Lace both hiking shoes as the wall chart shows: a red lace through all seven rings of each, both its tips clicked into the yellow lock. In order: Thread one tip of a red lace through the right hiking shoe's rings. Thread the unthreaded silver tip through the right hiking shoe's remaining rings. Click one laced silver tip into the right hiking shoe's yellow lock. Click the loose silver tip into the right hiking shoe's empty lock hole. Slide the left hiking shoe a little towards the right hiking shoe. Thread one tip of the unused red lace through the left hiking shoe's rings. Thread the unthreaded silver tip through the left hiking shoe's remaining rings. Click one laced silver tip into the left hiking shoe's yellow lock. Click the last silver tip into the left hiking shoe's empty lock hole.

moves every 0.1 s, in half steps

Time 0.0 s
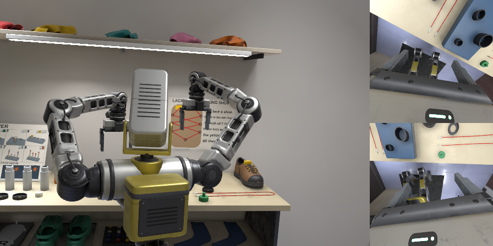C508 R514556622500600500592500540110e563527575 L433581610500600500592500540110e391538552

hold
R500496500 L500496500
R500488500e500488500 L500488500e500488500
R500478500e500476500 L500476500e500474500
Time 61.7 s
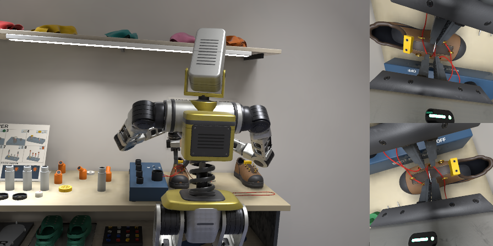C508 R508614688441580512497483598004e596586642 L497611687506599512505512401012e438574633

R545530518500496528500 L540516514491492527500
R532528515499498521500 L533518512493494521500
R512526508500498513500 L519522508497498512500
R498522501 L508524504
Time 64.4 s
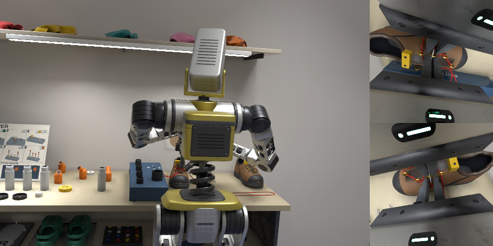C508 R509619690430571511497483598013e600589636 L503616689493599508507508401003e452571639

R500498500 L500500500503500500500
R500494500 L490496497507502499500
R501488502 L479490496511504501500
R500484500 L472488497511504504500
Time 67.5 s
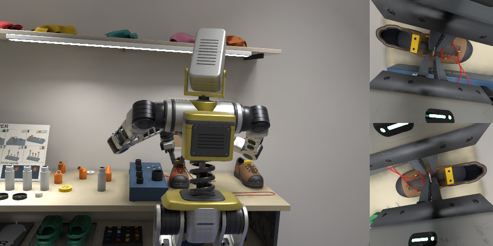C508 R501612691461591515497482598004e583579651 L493612691529594517503517402013e431577627

R508496514501506463500 L492508516501506463500
R508496514501506463500 L494508518501506463500
R507498512500506464500 L494510515501506466500
R503502510501506469500 L497512512502506470500
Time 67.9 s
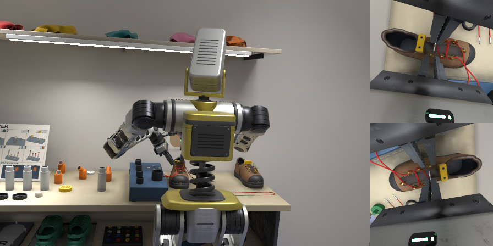C508 R503611695492598517497483598004e572571656 L491614695558580516503517402013e429581622

R498512507502504483500 L501518507501504482500
R493518503 L502522503
R496514501500500500500 L503516500
R496504501
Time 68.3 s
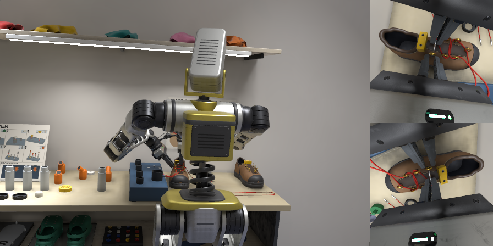C508 R503614696500598518497482598004e567570656 L492617696564575515503518402013e430583621

R490504500
R482506499
R477508500
R478506502
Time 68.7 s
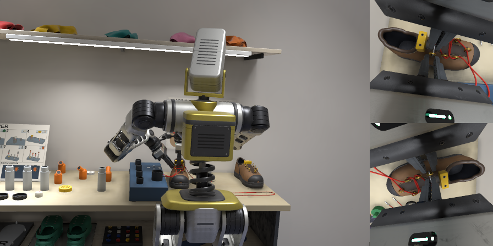C508 R499615696500598517497483598004e564570656 L492618696564575515503517402013e430584621

R487504500
L503498500
L503498500500500500487
hold
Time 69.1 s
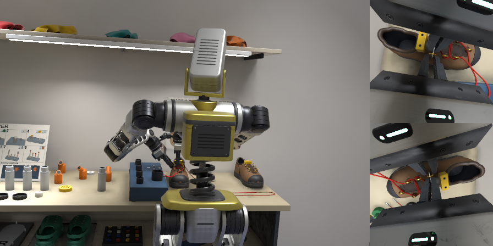C508 R498615696500598518497482598004e562570656 L491618696563576516503517402013e430583621

R494504499 L504498499
hold
hold
hold
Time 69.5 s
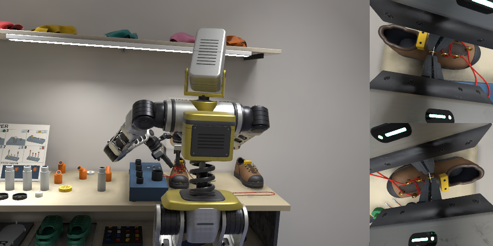C508 R498615696500598518497482598004e562570656 L491618696563576516504517402002e430583621

R494502499500498503510
R494502499500498503509
R499502498500500500500
hold
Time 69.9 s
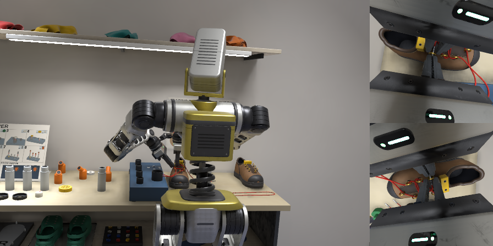C508 R498616696500598518497482598013e562570656 L492618696564576516503518402002e430583621

R500498500 L498502501
R500492500 L490504500
R500486500 L477508500
R500484500 L473510501
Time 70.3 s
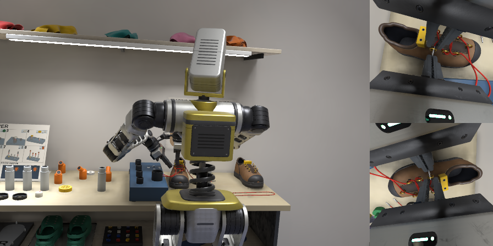C508 R498613696500598518497482598013e562569656 L488619696564575516503517402002e429583621

R500482500 L473510501
R497482500 L473510501
R497484500498500501500 L472506497498498501500
R499486496498500507500 L465490482496490508500
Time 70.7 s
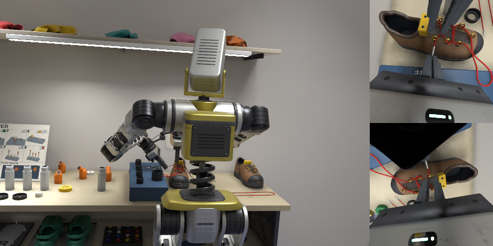C508 R497610696499599517497483598013e562568657 L483620696563576516504517402002e427583619

R503488490494500512500 L459472468492484516500
R503492488494500515500 L456464461491482517500
R503492490496500514500 L456466461491482517500
R501492489493500513500 L453468461489480519500
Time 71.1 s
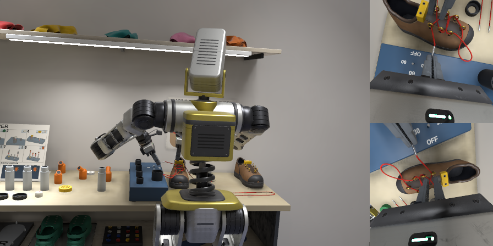C508 R497608694488598513498487599013e567570656 L473613687549585519517512402002e417580613

R503490488493498513500 L453466461489480519500
R503492488494498515500 L454466462491482517500
R504492489496500514500 L452468462491482517500
R501490489496500514500 L450470463488482514500
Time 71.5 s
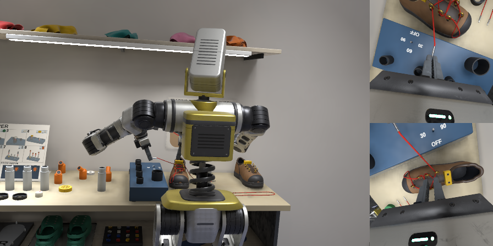C508 R498606691477597509499491600013e572573655 L462605678534592519530508405002e410575608

R501490489493500513500 L447470463487484513500e469468484
R504490489493500513500 L447472463487484513500
R504490489494498515500 L446474464490484513500
R503490488494498515500 L446474464490486513500
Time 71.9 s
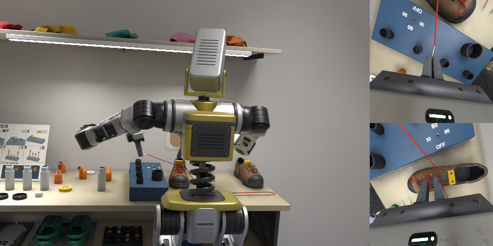C508 R499603688467594503499496600013e576575654 L450599670523596514541504409002e403568604

R503490490496500514500 L446474464487486513500
R503490490494500512500 L444474465487484513500
R503490490494500512500 L449476469490486510500
R502494493496500508500 L471486480495492507500
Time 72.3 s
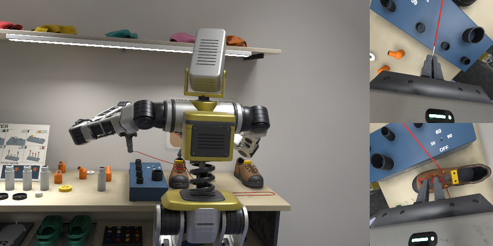C508 R499601686458591500499500600013e580578652 L439594663514599508551500414002e399563599

hold
hold
hold
hold
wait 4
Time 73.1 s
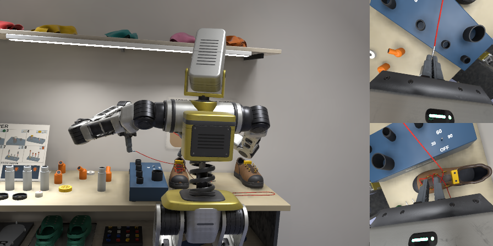C508 R499601686458591500499500600013e580578652 L439594663513599508551500414002e398562598

R494498502503498507500 L522506515506508488500
R489494506506498513500 L546512532510516477500
R488494507505500516500 L553512537512518473500
R487494506505498516500 L553512537514518473500
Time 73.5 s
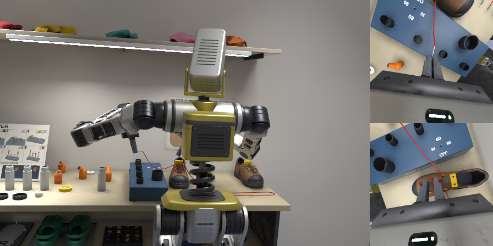C508 R497600687450587502498497600013e581580651 L446596668527595512542499409002e401566600

R487492506505498516500 L553512537514520473500
R488492507505500516500 L552512536513520474500
R488494507505500516500 L552510536513518474500
R488492507505498516500 L553510534514518473500
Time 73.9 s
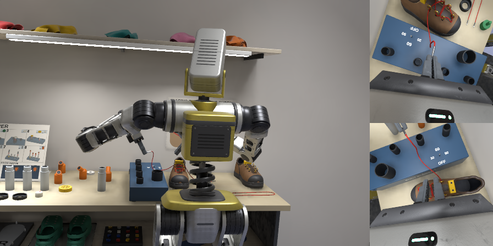C508 R495599688440580505498492600013e583582649 L458598676548586516529502404002e405572604

R489492506505498516500 L552510533514518473500
R489492506507498515500 L550510534513518474500
R488490507507498515500 L550510534513518474500
R487492506505498516500 L552510533513518474500
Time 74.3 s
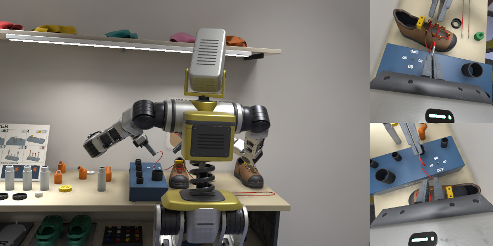C508 R492597690431572507497488599013e584585646 L469600684566573516515508401002e412578608

R487494506505500516500 L552508533513518474500
R488494504505500516500 L549508533513518474500
R487496506506498513500 L541506529513516477500
R484500505504498512500 L533506522509512483500
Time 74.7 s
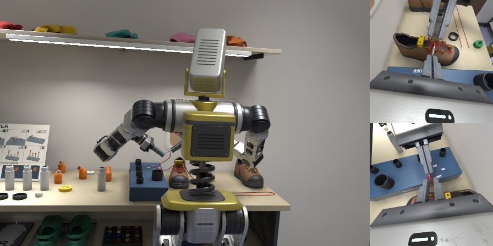C508 R489595691423563509498483599013e584587644 L480602691581558512504515401002e421583615

R478508505 L519504511505508491500
R478514505 L507500502
R486510501 L500498500
hold
